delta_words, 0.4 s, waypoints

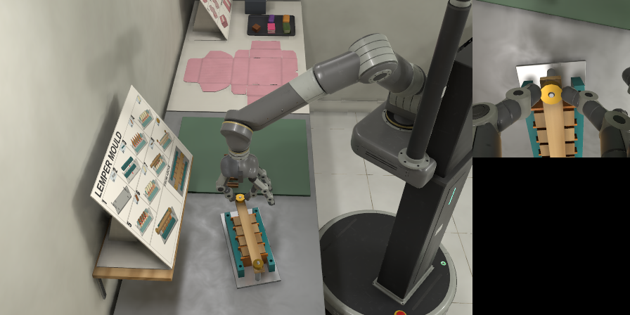R -9 1169 1095, 0 100 0, 100 0 6, 24, tips 0 -25 175, 30 94 176, 0 22 178, -30 95 176. Base. Camera 1269, -1 68 74, 100 2 0

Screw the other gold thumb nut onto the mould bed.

R right 0 ccw 38 open 4t500497500i500501500m500503500r500500500 B500500500
